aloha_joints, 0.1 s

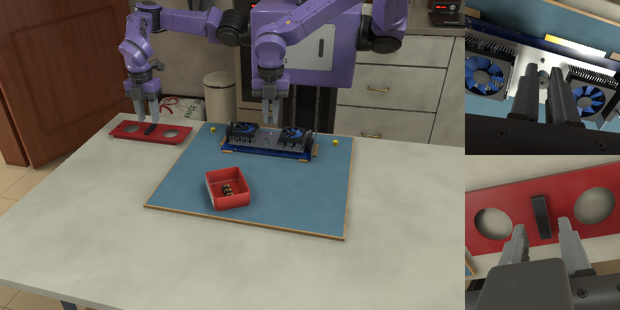R joints 153 80 29 112 -47 -107 61, 435 -408 57, 0 0 -100, -1 -100 0, 36. L joints 141 1 52 100 -16 -70 90, 410 -37 84, 0 0 -100, -11 99 0, 14. Torso joints 633. Base. Camera 1385 177 610, -79 -27 -54, -29 95 -5
[2.459, 0.015, 0.910, 1.747, -0.287, -1.223, 1.579, 0.15, 2.668, 1.402, 0.504, 1.951, -0.827, -1.866, 1.056, 0.38, 0.633, 0.000, 0.000, 0.000]

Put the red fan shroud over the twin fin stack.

[2.455, 0.013, 0.906, 1.752, -0.294, -1.212, 1.578, 0.00, 2.656, 1.402, 0.501, 1.952, -0.843, -1.849, 1.049, 0.38, 0.633, 0.000, 0.000, 0.000]
